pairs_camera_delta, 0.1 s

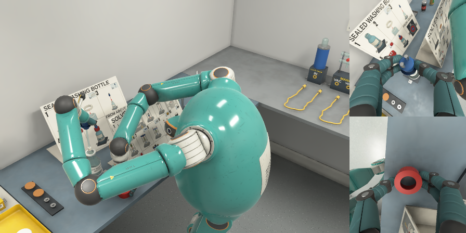R -211 312 1559, 1 83 55, -91 -22 35, 49, tips 0 -33 146, 12 33 147, -12 33 147. L -352 19 1463, 5 23 97, 95 29 -11, 22, tips 0 20 145, 12 -19 146, -12 -19 146. Base. Camera 1145, 0 -83 -56

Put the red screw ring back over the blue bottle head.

R: position x=+0 y=+1 z=+0 grip=-15 thumb thumb_x=+0 thumb_y=+4 thumb_z=-1 index index_x=+0 index_y=-2 index_z=-1 middle middle_x=+0 middle_y=-3 middle_z=-1 | L: position x=+1 y=+11 z=+11 rotation rx=-0.1 ry=+0.0 rz=-0.1 grip=-15 thumb thumb_x=+0 thumb_y=-10 thumb_z=-3 index index_x=+0 index_y=+9 index_z=-3 middle middle_x=+0 middle_y=+8 middle_z=-2 | base forward=+0 left=+0 turn_left=+0.0
